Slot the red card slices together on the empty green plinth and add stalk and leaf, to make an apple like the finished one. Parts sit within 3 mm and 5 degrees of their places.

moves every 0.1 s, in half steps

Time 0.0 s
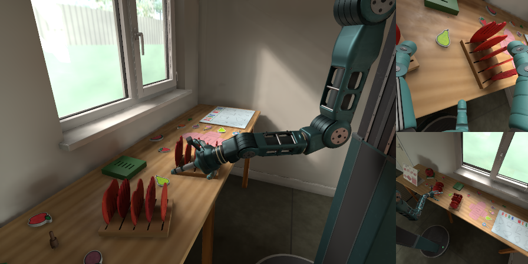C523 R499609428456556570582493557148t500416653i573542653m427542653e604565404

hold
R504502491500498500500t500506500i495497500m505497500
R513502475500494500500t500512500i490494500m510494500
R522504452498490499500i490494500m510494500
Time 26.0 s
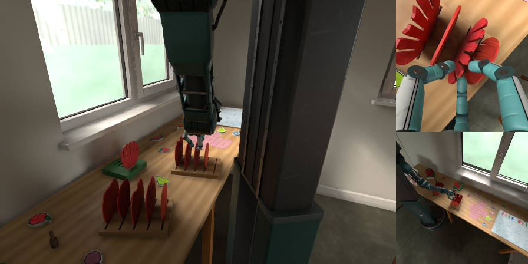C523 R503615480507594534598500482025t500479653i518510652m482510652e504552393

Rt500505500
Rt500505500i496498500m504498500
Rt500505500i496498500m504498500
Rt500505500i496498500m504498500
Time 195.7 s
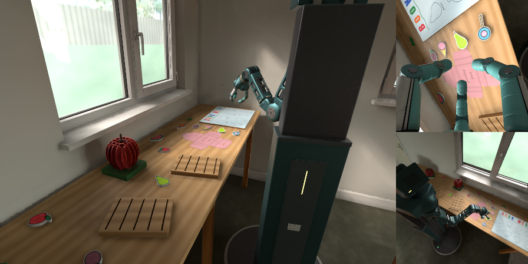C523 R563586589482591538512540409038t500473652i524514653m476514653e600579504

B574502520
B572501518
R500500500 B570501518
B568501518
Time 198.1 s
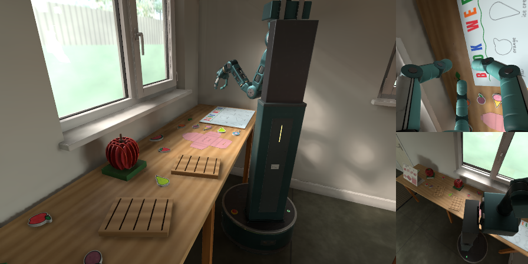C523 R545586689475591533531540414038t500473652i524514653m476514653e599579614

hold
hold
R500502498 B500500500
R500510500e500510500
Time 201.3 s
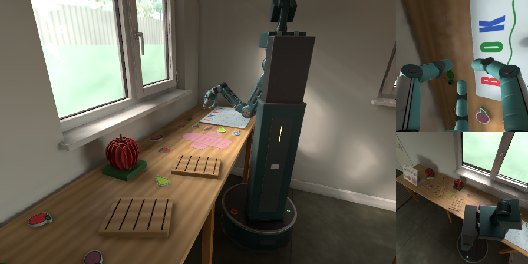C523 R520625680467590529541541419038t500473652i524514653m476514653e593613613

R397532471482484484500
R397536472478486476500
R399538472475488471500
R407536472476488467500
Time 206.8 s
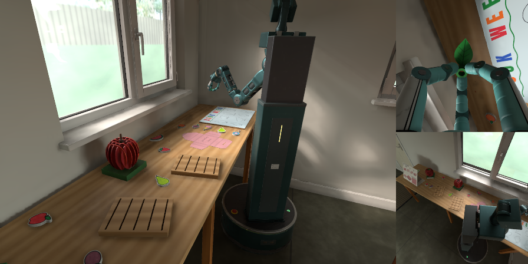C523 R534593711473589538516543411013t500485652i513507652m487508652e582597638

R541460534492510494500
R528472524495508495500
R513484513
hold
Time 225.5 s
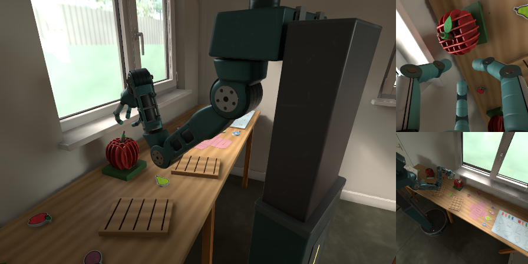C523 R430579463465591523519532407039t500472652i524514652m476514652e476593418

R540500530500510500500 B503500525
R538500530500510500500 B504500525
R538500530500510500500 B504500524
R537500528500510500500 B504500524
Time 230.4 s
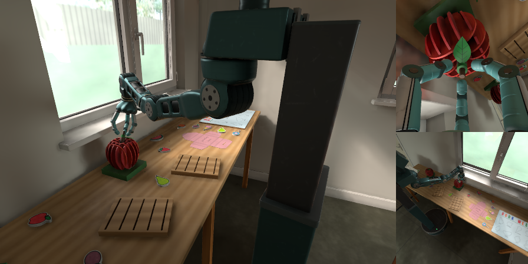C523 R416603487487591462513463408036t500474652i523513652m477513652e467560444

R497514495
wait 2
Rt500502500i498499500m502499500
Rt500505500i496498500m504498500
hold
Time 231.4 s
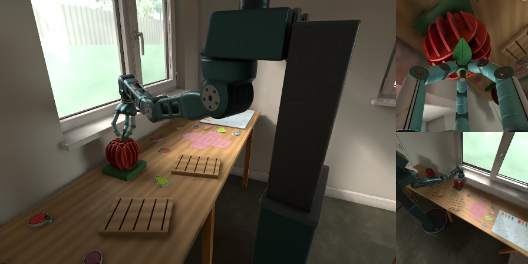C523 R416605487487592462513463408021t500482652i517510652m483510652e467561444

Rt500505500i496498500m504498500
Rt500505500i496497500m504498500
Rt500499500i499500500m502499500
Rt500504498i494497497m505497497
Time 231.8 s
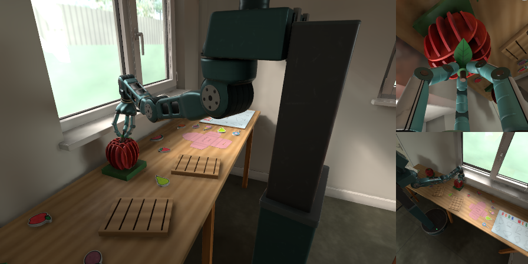C523 R416604487487592462513463408016t500485653i515509653m485508653e467561444

Rt500508496i489494494m510494494
Rt500512494i486492491m514492491
Ri486492492m513493493
Rt500510495
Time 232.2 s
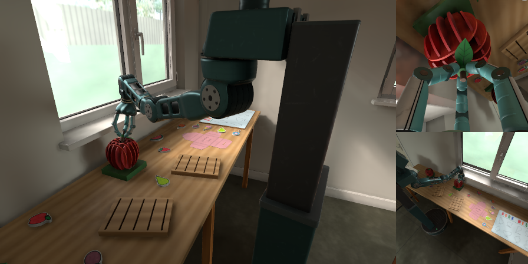C523 R416605487487592462513463408013t500486652i514508652m487508652e467561444

hold
hold
R499498496508500498500
R497496495513498495500
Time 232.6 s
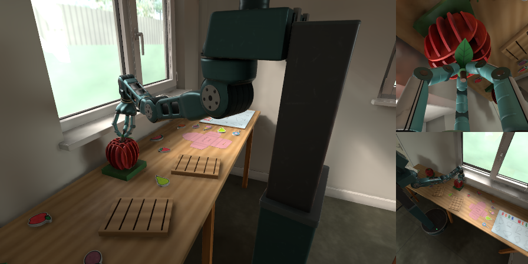C523 R416604487487592464512465407013t500487652i514508652m487508652e467562443

R496494491517498494500
R496492491517498494500
R495496489519498494500
R496496491519498494500
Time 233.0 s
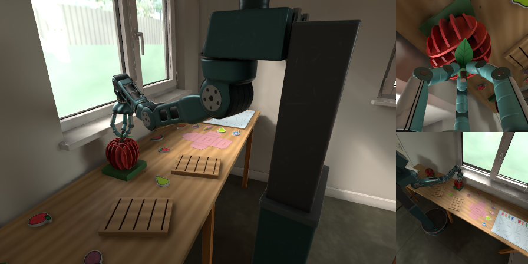C523 R415603485492597476512477404013t500487652i514508652m487508652e465567438

R496498491519498494500
R496498491517498494500
R496500491517498494500
R498500490519498494500
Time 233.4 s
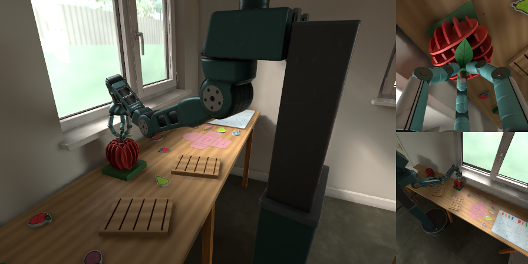C523 R414603484496599488513489401013t500487652i514508652m487508652e463572433

R498500490517498494500
R498498492515500494500
hold
hold
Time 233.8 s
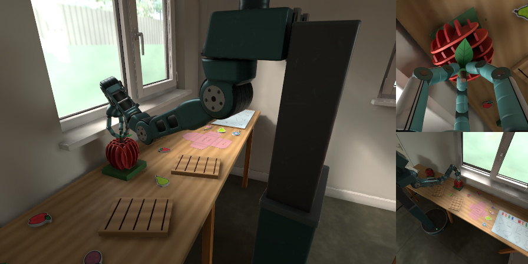C523 R414603482499600499513499401013t500487652i514508652m487508652e462576429

hold
R498506500500498500500
R498512500
R500514498500498500500
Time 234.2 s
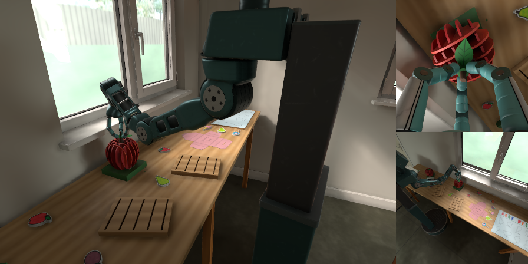C523 R414604483499600499514499401013t500487652i514508652m487508652e462576429

R500512498500498500500
R500512500500496500500
R500512500
hold
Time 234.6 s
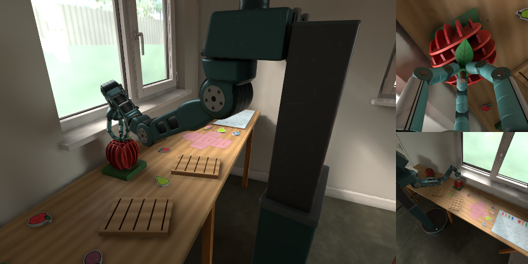C523 R414606483499600499516499401013t500487652i514508652m487508652e463577428

Rm513494493
R500506500m513494493
Rm513494493
Rt500509496m513494494
R500504500m513494494
Rt500507497i489494495m510496495
Rt500502499i496498498m504498498
Rt500499500i501500500m499500500
R500504500t500499500i501501500
Rt500498500i502501500m499501500
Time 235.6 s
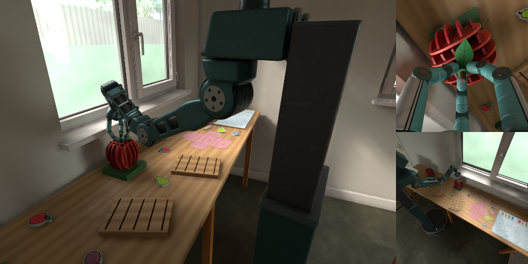C523 R414606483499600499516499401016t500485652i515509652m485508652e463577428

Rt500498500i502501500m498501500
Rt500493500i505503500m495503500
Rt500490500i509505500m492504500
Ri507504500
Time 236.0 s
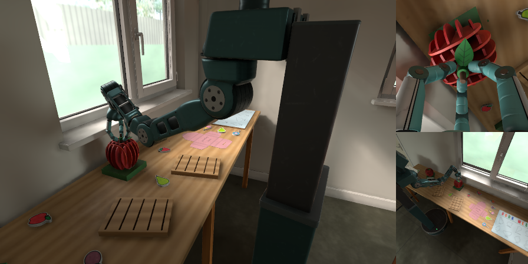C523 R414607483500600499516499401027t500479652i520511652m481511652e463578428

Ri503502500
hold
hold
R500480500
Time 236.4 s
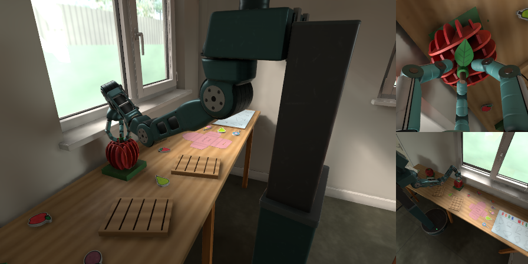C523 R414607482500600499516499401036t500474652i523513652m477513652e463578428

R500460500
R500446500
R505446497500500502500
R519444485508500508500
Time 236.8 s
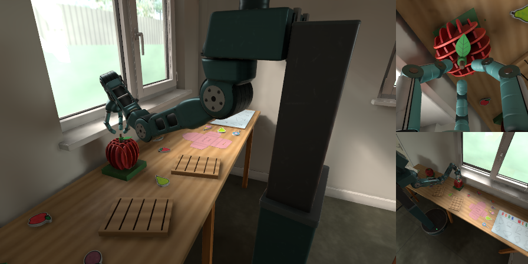C523 R414596482498600500516500401036t500474652i523513652m477513652e461574430

R536450471514500517500
R551454455520500524500
R564454448523500528500
R570458441523500528500
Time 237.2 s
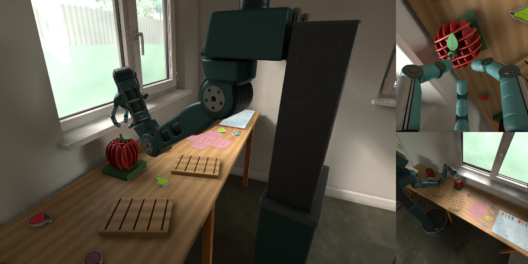C523 R425585474480597515514518403036t500474652i523513652m477513652e467585425

R572462440520500526500
R564470446517500521500
R546478461511500514500
R527488475506500507500
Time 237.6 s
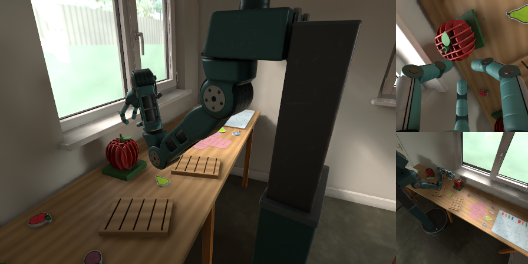C523 R436579464466591526511531405036t500474652i523513652m477513652e473595420

hold
hold
hold
hold
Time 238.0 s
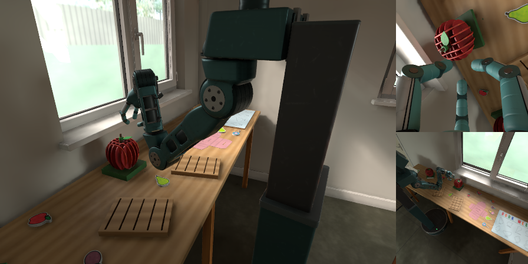C523 R437579464466591526511531406036t500474652i523513652m477513652e474595419

hold
hold
hold
hold
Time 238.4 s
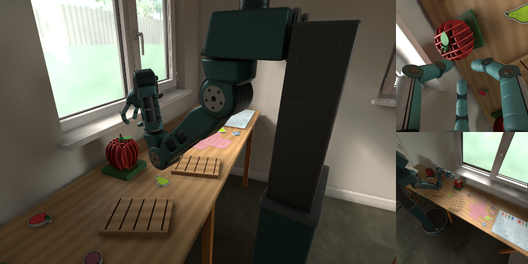C523 R437579464466591526511531405036t500474652i523513652m477513652e474595419

hold
hold
hold
hold
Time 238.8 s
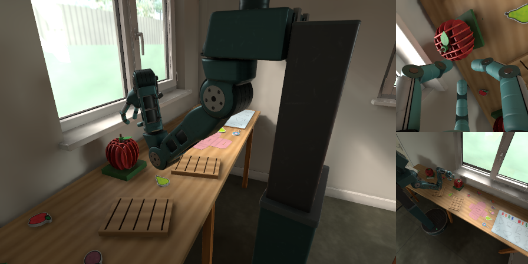C523 R437579464466591526511531405036t500474652i523513652m477513652e474595419

done
